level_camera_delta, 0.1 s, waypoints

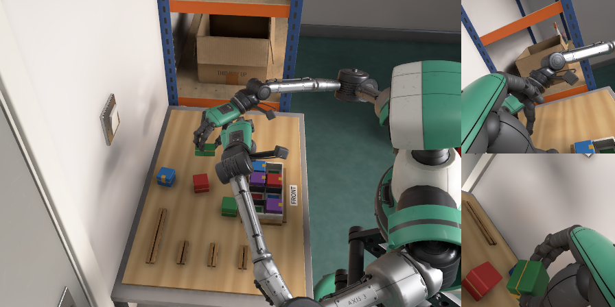R -59 888 952, -41 88 -25, -72 -48 -50, 40, tips 16 19 125, 23 73 126, 6 73 125, -10 41 57, -22 41 52. L 58 772 833, 24 82 51, 16 49 -86, 61, tips 14 -9 125, 24 -85 126, 6 -84 125, -10 -40 66, -21 -39 60. Base. Camera 1016, 1 70 72, 100 -1 0

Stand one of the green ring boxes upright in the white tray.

R516489492457515485486t500513498i499494499m500494498r500500500l500500500 L501501500500500500501t500500500i500500500m500500500r500500500l500500499 B500500500
